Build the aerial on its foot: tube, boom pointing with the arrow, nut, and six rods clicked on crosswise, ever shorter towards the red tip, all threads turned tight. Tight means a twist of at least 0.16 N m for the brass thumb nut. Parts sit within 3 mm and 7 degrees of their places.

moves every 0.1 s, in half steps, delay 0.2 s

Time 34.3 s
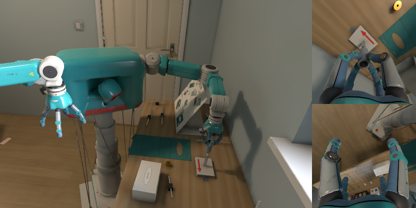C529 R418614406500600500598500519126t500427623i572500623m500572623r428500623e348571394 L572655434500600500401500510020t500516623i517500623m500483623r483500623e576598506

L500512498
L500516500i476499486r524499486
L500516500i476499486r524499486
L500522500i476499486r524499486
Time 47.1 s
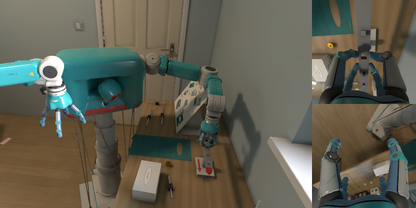C529 R418614406500600500598500519126t500427623i572500623m500572623r428500623e348571394 L569656435500600500579500561030t500521622i523500622m500478623r478500623e576600507

Li465498476m501537474r535498475
Li465498476m501537474r535498475
Li465498476m501537474r535498475e502490502
Li465498476m501537474r535498475e502476498
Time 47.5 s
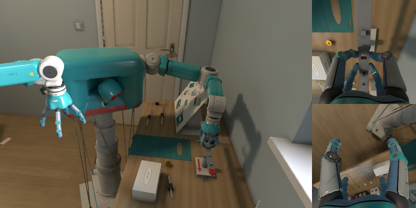C529 R418614406500600500598500519126t500427623i572500623m500572623r428500623e348571394 L569656434500600500577500564030t500521622i523500622m500478623r478500623e576601506

Li465498476m501537474r535498475e503462496
Li465498476m501537474r535498475e502456498
Li465498476m501537474r535498475e501460496
Li465498475m501537474r535498474e499462494
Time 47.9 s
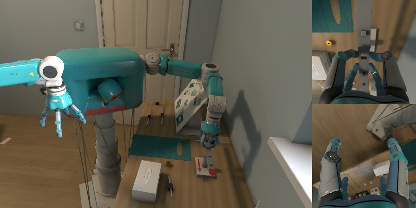C529 R418615406500600500598500519126t500427623i572500623m500572623r428500623e348571394 L569656434500600500577500563030t500521622i523500622m500478623r478500623e576596506

Re500498500 Li465498475m501537474r535498474e497462491
Li465498475m501537474r535498474e495460491
Li465498475m501537474r535498474e495464491
Li465498475m501537474r535498474e494462489
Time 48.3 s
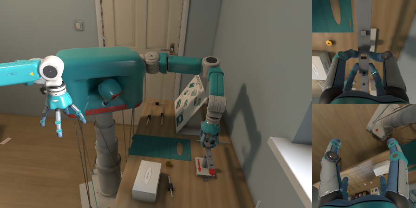C529 R418615406500600500598500519126t500427623i572500623m500572623r428500623e348571394 L569656434500600500577500563030t500521622i523500622m500478623r478500623e576587504

Li465498475m501537474r535498474e493464491
Lt500477487i465498475m501537474r535498474e492468487
Li465498475m501537473r535498474
Li465498475m501537473r535498474
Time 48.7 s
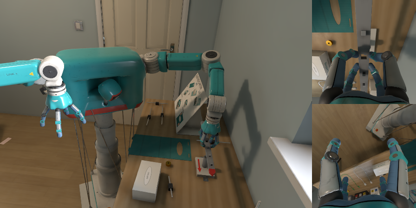C529 R418614406500600500598500519126t500427623i572500623m500572623r428500623e348571394 L569656434500600500577500564030t500521622i523500622m500478623r478500623e575579502

Li465498475m501537473r535498474
Li465498475m501537473r535498474
Li465498475m501537473r535498474
L500498502i465498475m501537473r535498474
L502506498i465498475m501537473r535498474
L505516495i465498475m501537473r535498474
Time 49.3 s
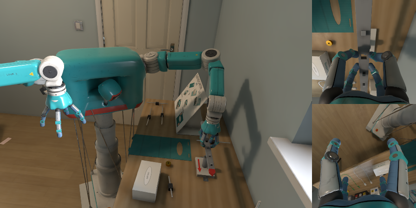C529 R418614406500600500598500519126t500427623i572500623m500572623r428500623e348571394 L569656434500600500577500563030t500521622i523500622m500478623r478500623e574577501

L508528489i465498475m502537473r535498474
L511536486i465498475m502537473r535498474
L508530489i465498475m502537473r535498474
L505516495i464498475m502537473r535498474
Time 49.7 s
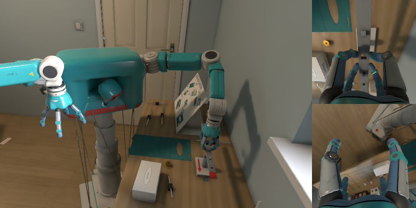C529 R418614406500600500598500519126t500427623i572500623m500572623r428500623e348571394 L570660432500600500577500564030t500521622i523500622m500478623r478500623e574579499

L502506498i464498475m502537473r535498474
Li464498475m502537473r535498474
Li464498475m502537473r535498474
Li464498475m502537474r535498474
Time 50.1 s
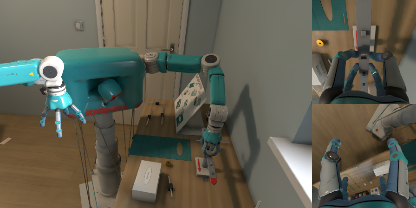C529 R418614406500600500598500519126t500427623i572500623m500572623r428500623e348571394 L572665431500600500577500563030t500521622i523500622m500478623r478500623e574582496

Li464497475m502537474r535498474
Li464497475m502537474r535498474
Li464497475m502537474r535497474
Lt500477488i464497475m502537474r535497474
Li464497475m502537474r535497474
Li464497475m502537474r535497474
Li464497475m502537474r535497474
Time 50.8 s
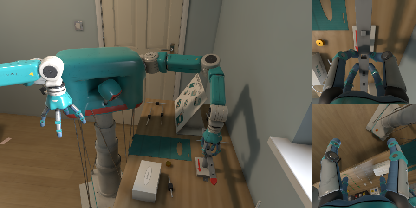C529 R418614406500600500598500519126t500427623i572500623m500572623r428500623e348571394 L572665431500600500577500563030t500521622i523500622m500478623r478500623e574582496

L500502502i464497475m502537474r535497474
L500506502i464497475m502537474r535497474
L500510502i464497475m502537474r535497474
L500510500i464497475m502537474r535497474
L498512500i464497475m502537474r535497474
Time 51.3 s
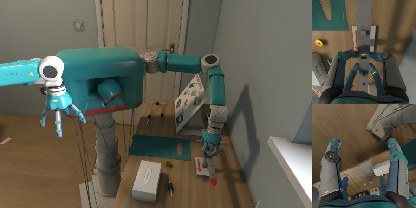C529 R418614406500600500598500519126t500427623i572500623m500572623r428500623e348571394 L572666431500600500577500563030t500521622i523500622m500478623r478500623e574583496

L498514502i464497475m502537474r535497474
L500512502i464497475m502537474r535497474
L500510502i464497475m502537474r535497474
L500510502i464497475m502537474r535497474
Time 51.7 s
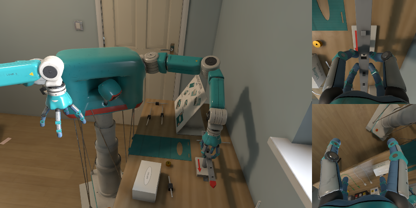C529 R418614406500600500598500519126t500427623i572500623m500572623r428500623e348571394 L572670430500600500577500563030t500521622i523500622m500478623r478500623e574584495

L500508502i464497475m502537474r535497474e497502491
L500508502i464497475m502537474r535497474
L498506500i464497475m502537474r535497474
L500508502i464497475m502537474r535497474
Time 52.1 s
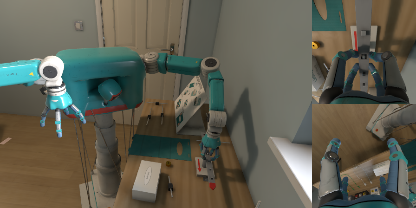C529 R418614406500600500598500519126t500427623i572500623m500572623r428500623e348571394 L572673431500600500577500564030t500521622i523500622m500478623r478500623e573585494

L500506502i464497475m502537474r535497474
Li464497475m502537474r535497474
Li464497475m502537474r535497474
Li464497475m502537474r535497474
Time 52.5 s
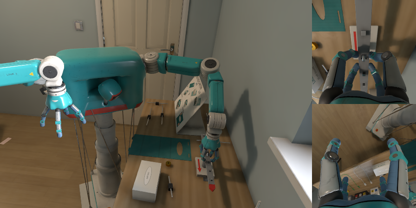C529 R418615406500600500598500519126t500427623i572500623m500572623r428500623e348571394 L572675430500600500577500563030t500521622i523500622m500478623r478500623e573586494

Li464497475m502537474r535497474
Lt500481491i470498481m502532480r530498481
Lt500493497i487499494m501513494r513499494
Lt500501500i501500500m500499500r499500500
L500496502t500502500i502500500m500498500r498500500
Lt500503500i503500500m500497500r497500500
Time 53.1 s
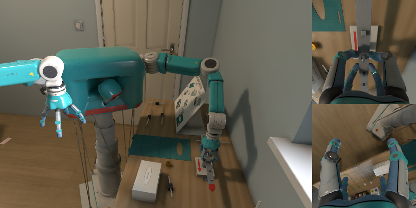C529 R418614406500600500598500519126t500427623i572500623m500572623r428500623e348571394 L572675431500600500577500563032t500522623i523500623m500477623r478500623e573586494

L500496500t500503500i503500500m500497500r497500500
L500492500t500512500i511500500m500488500r488500500
L498482500t500512500i512500500m500488500r487500500
L500472502t500508500i508500500m500492500r492500500
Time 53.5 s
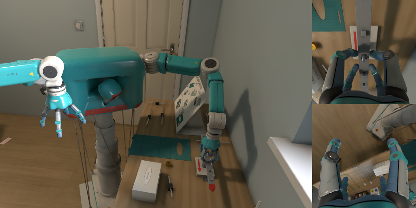C529 R418614406500600500598500519126t500427623i572500623m500572623r428500623e348571394 L572674431500600500577500563040t500526623i527500623m500473623r474500623e573586494

L498462502t500502500i503500500m500497500
L496454501500502500500
L485458504500506500500
L468472507500510500500
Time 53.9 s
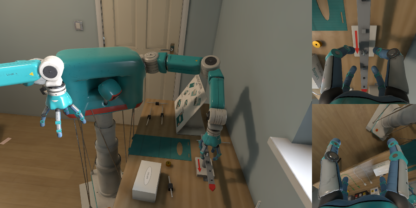C529 R418614406500600500598500519126t500427623i572500623m500572623r428500623e348571394 L572668430500600500577500563059t500536623i536500623m500464623r464500623e573584495

L452490510500520500500
L437506512500532500500
L421522513500546500500
L406534517500558500500
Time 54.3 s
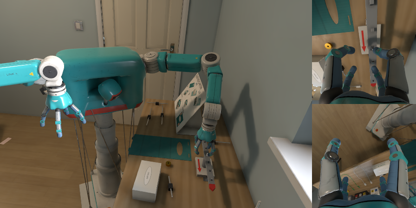C529 R418614406500600500598500519126t500427623i572500623m500572623r428500623e348571394 L564664432500600500585500553059t500536623i536500623m500464623r464500623e574580497

L404540516500562502500e489518468
L408542517500562502500e486516463
L418540515500554500500
L431534513500542500500
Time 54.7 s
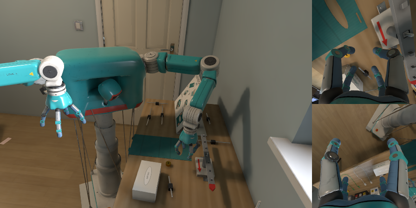C529 R418614406500600500598500519126t500427623i572500623m500572623r428500623e348571394 L544672434500600500599500513059t500536623i536500623m500464623r464500623e572583492

L444530509500530500500
L456530509500518500500
L470524507
L485516504
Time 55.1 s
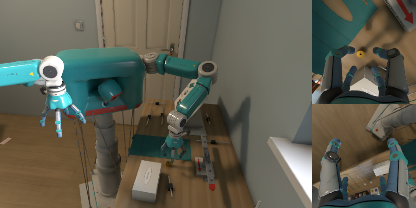C529 R418614406500600500598500519126t500427623i572500623m500572623r428500623e348571394 L529680436500600500599500483059t500536623i536500623m500464623r464500623e569588484

L493506503
L498500502
hold
hold
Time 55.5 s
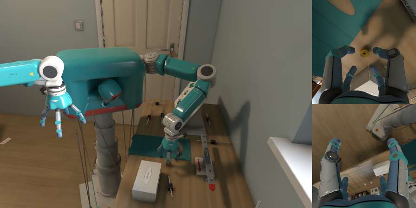C529 R418614406500600500598500519126t500427623i572500623m500572623r428500623e348571394 L526684437500600500598500482059t500536623i536500623m500464623r464500623e567591481

hold
L500506502t500495500i495500500m500505500r505500500
L498514502
L498518502t500495500m500505500r505500500
L500518500t500496500i495500500m500505500r505500500
L500518502t500496500m500505500r505500500
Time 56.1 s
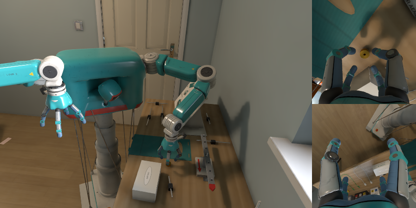C529 R418614406500600500598500519126t500427623i572500623m500572623r428500623e348571394 L526686437500600500598500482052t500532623i533500623m500467623r467500623e567592481

L500516502t500496500i496500500m500505500r505500500
L500516500t500496500i496500500m500505500r505500500
L500516500t500496500i496500500m500505500r505500500
L498512502t500496500i496500500m500505500r505500500
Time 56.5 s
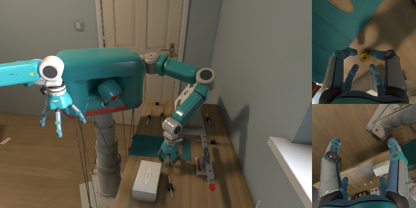C529 R418614406500600500598500519126t500427623i572500623m500572623r428500623e348571394 L526690437500600500598500482042t500527623i529500623m500472623r472500623e566595480

L498506502t500496500i496500500m500506500r505500500
L500502502t500496500i496500500m500506500r505500500
Lt500496500i496500500m500506500r505500500
Lt500496500i495500500m500506500r505500500
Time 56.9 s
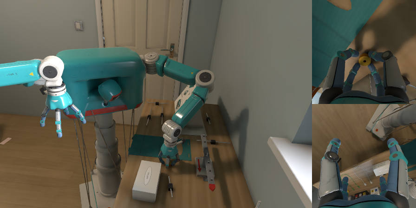C529 R418614406500600500598500519126t500427623i572500623m500572623r428500623e348571394 L526693437500600500598500482031t500522623i524500623m500478623r478500623e566598479

Lt500501500m500501499r500500499
Li495500500
Lt500495498i496500498m500507497r506500497
Lt500490496i489500495m500515494r514500495
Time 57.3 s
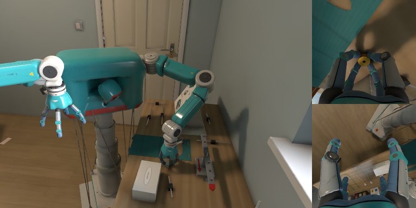C529 R418614406500600500598500519126t500427623i572500623m500572623r428500623e348571394 L526694437500600500598500482026t500520624i520500623m500482624r481500624e566598479

Lt500488495i487500493m500517492r517500493
L500496500m500516493
L500484500
L502470500
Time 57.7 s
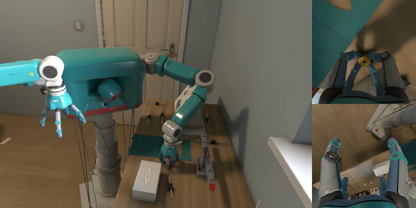C529 R418614406500600500598500519126t500427623i572500623m500572623r428500623e348571394 L526694437500600500598500482023t500520623i518500623m500483623r482500623e566598479

L516456499498492500500
L535448498500482500500e516462525
L555444497500460500500i487500494m500516492e520458536
L570440496500438500500t500487495i485500493m500518491r517500492e523456542
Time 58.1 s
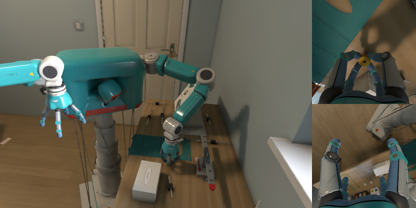C529 R418615406500600500598500519126t500427623i572500623m500572623r428500623e348571394 L528688437500600500599500484023t500520623i518500622m500484623r482500623e567594481

L584438494500424500500t500486493i483500491m501520489r519500490
L594434494500416500500t500485493r520500490
L592438493500418500500m501520489
L582448494500426500500m501520489
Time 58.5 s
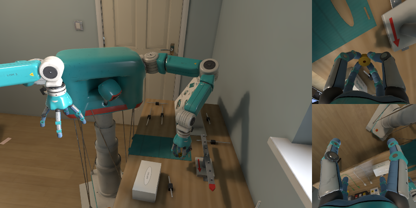C529 R418615406500600500598500519126t500427623i572500623m500572623r428500623e348571394 L543676436500600500596500527023t500520623i518500622m500484623r483500623e572585490

L574460494500438498500
L566470495500452498500
L555482497500468500500
L545492497500484500500m501520489
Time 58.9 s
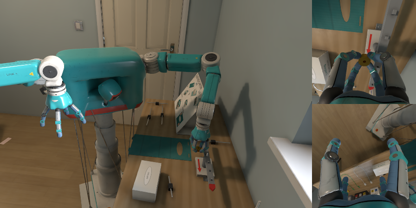C529 R418614406500600500598500519126t500427623i572500623m500572623r428500623e348571394 L561665434500600500567500574023t500520623i518500622m500484623r483500623e574580499

L529506499500494500500m501520489
L512512500m501520489r519501490
L502508500m502520489r519501490
L500500502500500498500i483501492m502520489r520501490
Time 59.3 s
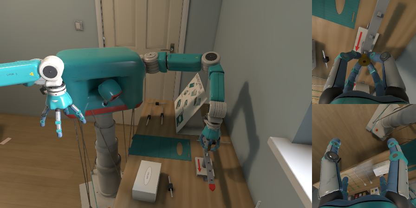C529 R418614406500600500598500519126t500427623i572500623m500572623r428500623e348571394 L572663434500600500554500584023t500520623i518500622m500484623r483500623e575581500

Li483501492m502520489r520501490
Li483501492m502520489r520501490
Li483501491m502520488r519501489
Li483501491m502520488r519501489
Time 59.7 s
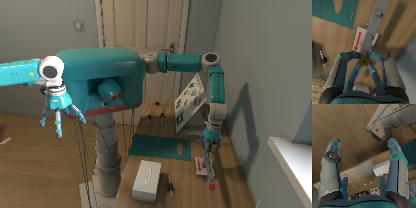C529 R418614406500600500598500519126t500427623i572500623m500572623r428500623e348571394 L572665434500600500554500584023t500520623i518500623m500484623r483500623e575581500

Li483501491m502520488r519501489
Li483501491m502520489r519501490
Li483501491m502520489r519501489
Li483501491m503520489r519501489
Li483501491m503520489r519501489
L498502500i483501491m503520489r519501490
L498506498i483501491m503520489r519501490
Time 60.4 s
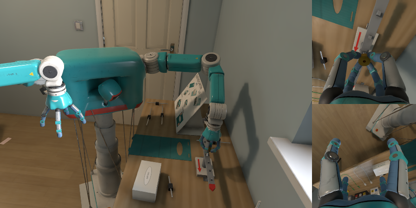C529 R418614406500600500598500519126t500427623i572500623m500572623r428500623e348571394 L572665434500600500554500584022t500520623i518500623m500484623r484500623e575581500

L498508498i483501491m503520489r519501490
L500506500i483502491m503520489r519502490
L500506502t501485492i483502491m503520489r519502489
L500506502t501485492i483502491m504520489r519502489
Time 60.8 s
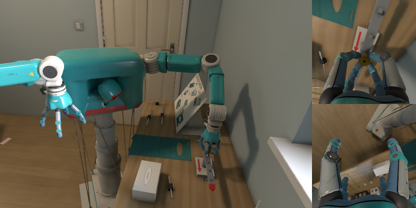C529 R418615406500600500598500519126t500427623i572500623m500572623r428500623e348571394 L572666433500600500554500584022t500520623i518500623m500484623r484500623e574582499

L500506502t501485492i483502491m504520489r518502490
L500504502i482502491m504520489r518502490
L498504502i482502491m504519489r518502490
L498506502i482502491m504519489r518502490
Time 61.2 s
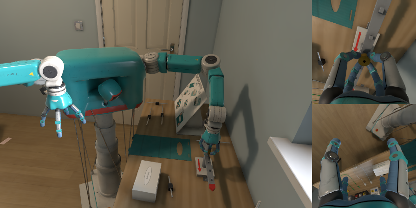C529 R418614406500600500598500519126t500427623i572500623m500572623r428500623e348571394 L572668433500600500554500584022t500520623i518500623m500484623r484500623e574583498

L500506500i482502491m504519489r518502490
L500504500i482502491m504519489r518502490
L498500502i482502491m504519489r518502490
Li482502491m504519489r518502490
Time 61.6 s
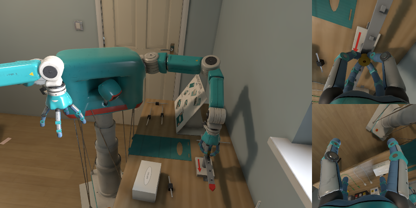C529 R418614406500600500598500519126t500427623i572500623m500572623r428500623e348571394 L572670433500600500554500584022t500520623i518500623m500484623r483500623e574584498

Li482502491m504519489r518502490
Lt501484493i482502492m504519490r518502491
L500500502500504502500t501485493i485502493m504518490r517502491
L500500502500524502500t501486493i486502494m504517491r516502492e499496496
L500500502500548500500i487502494m504516491r515502492
L500500502500576500500t501487494i488502495m504516492r515502493
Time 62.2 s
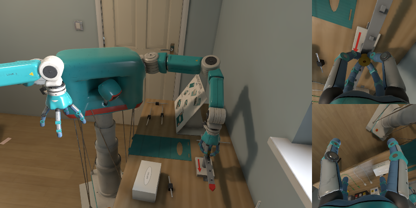C529 R418614406500600500598500519126t500427623i572500623m500572623r428500623e348571394 L572670433500600500555500584022t500520623i518500623m500484623r483500623e574584498

L500500502500600502500t501487494i488502494m505516492r514502493
L500500500498610502500t501488494i488502494m505515492r514502493
L500500500498610500500t501488494i487502494m505515492r513502493
L500500500500612500500t501488495i487502495m505515493r513502494
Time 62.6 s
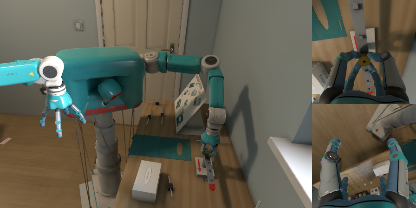C529 R418615406500600500598500519126t500427623i572500623m500572623r428500623e348571394 L572670433500600500590500543022t500519623i519500623m500484623r483500623e574584498

L500500500500612500500t501488495i488502495m505515493r512502494
L500500498498612502500t501488495i487502495m505515493r512502494
L500500498498612502500t501488494i487502494m505516492r512502494e498500498
L500500498500612500500t501488494i487502495m505516492r512502494
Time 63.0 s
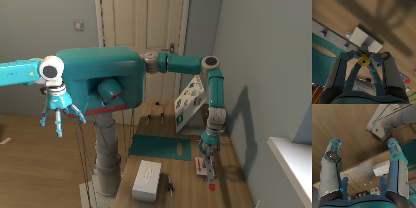C529 R418614406500600500598500519126t500427623i572500623m500572623r428500623e348571394 L572670434500600501593500463023t500519623i519500623m500483623r483500622e575585498

L500500498500614500500t501488495i486502494m505516492r512502494
L501500496498614502500t501489495i486502494m505516492r512502494
L499500496498612502500t501489495i485502494m505517492r512502494
L498500498500612502500t501489495i485502493m505517491r513502494
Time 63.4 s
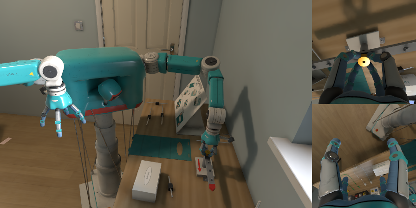C529 R418614406500600500598500519126t500427623i572500623m500572623r428500623e348571394 L572670434500600501534501406022t500518622i519500623m500483623r483500623e575586498

L498500498500612502500t501489495i486501494m505517491r513501494
L498500498498612502500t501490495i487501494m505517491r513501494e500502498
L496500497498614502500t501490495i487501494m505518491r513501494
L496500497498612500500t501490495i487501494m505518491r514501494
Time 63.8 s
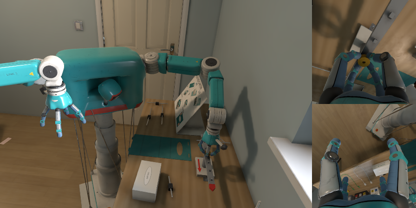C529 R418614406500600500598500519126t500427623i572500623m500572623r428500623e348571394 L572670434500600501452501412022t500518622i518500623m500482623r483500623e575587499

L496500497500612500500t501490495i486501494m505518491r514501494
L496500497500614502500t501490495i486501494m505518491r514501494
L496500497500612502500t501490495i487501494m505518491r514501493e501500496
L496500497500612502500t501490495i487501494m505518491r514501493
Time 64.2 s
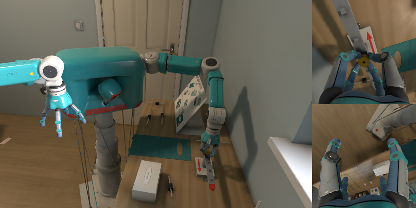C529 R418614406500600500598500519126t500427623i572500623m500572623r428500623e348571394 L572670434501600500403501477022t500518622i518500622m500483623r482500623e575587499

L496500497500612502500t501490495i488501494m505518491r514501493
L496502497500612502500t501490495i487501494m505518491r514501493
L496500499498614502500t501490495i487501494m505517491r514501493
L496500499500612502500t501490495i488501495m505517491r514501493
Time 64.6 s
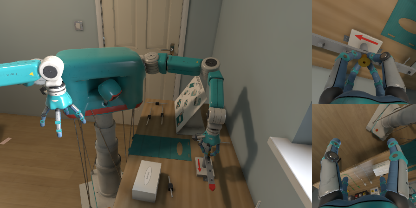C529 R418614406500600500598500519126t500427623i572500623m500572623r428500623e348571394 L572670434500600500418500557022t500518622i518500622m500483623r482500623e575588499

L496502499500604500500t501489495i489501495m505517491r514501493e499500494
L496500499500566500500t501490495i489501495m505517491r514501493
Lt501489496m505517492r514501494
L498500500500506502500i488501495m505517492r514501494
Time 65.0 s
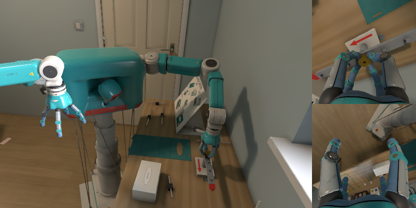C529 R418614406500600500598500519126t500427623i572500623m500572623r428500623e348571394 L572670434500600500486500599022t500519623i518500622m500483623r482500622e575588500

Li488501495m505517492r514501494
Lt501489495m505517492r514501494
L498502500500498500500t501492496i490500496m503513494r511501495
L498498502500494500500t500497499i496500499m501505499r504500499
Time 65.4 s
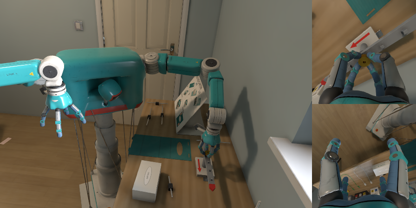C529 R418614406500600500598500519126t500427623i572500623m500572623r428500623e348571394 L572670434500600500497500600022t500519623i518500623m500483623r482500623e575588500

L497496504500482500500t500501500i501500500m500499500r499500500
L499496504500446500500t500502500i502500500m500498500r498500500
L499498504500410500500t500503499i503500499m500497499r497500499
L500498502500392498500t500503499i503500499
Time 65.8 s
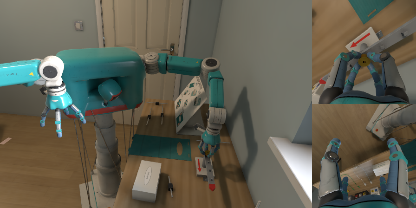C529 R418614406500600500598500519126t500427623i572500623m500572623r428500623e348571394 L572670434500600500490500600024t500520623i519500623m500482624r481500623e575588500

L500496502500390498500t500502500i502500500
L500496500500390500500m500497500
L500496502500390500500r499500501e500494498
L500498502500390498500i501500500m500498500
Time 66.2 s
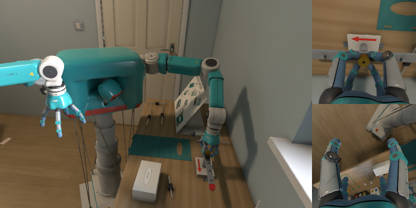C529 R418614406500600500598500519126t500427623i572500623m500572623r428500623e348571394 L572670434500600500425500567030t500523623i522500622m500479623r479500622e575588500

L498498500500390498500
L498498500500390500500r499500500
L500496502498390500500
L502496502500390498500e500492498
